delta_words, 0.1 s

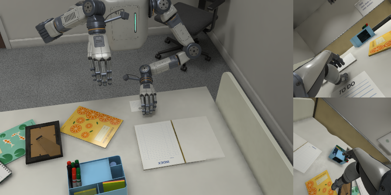R -138 647 816, 0 100 0, 19 0 -98, 96, tips 15 -12 123, 21 106 124, 4 106 125, -13 107 122, -28 104 102. L 3 982 937, 4 73 -68, -4 68 73, 29, tips 15 -26 124, 21 -70 126, 4 -69 125, -12 -70 122, -28 -72 109. Camera 1760, 1 69 73, 100 -1 0

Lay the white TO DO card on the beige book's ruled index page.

R right 0 L down 5 tipaway 0 open 1t500501500i500500500m500500500r500499500l500500500
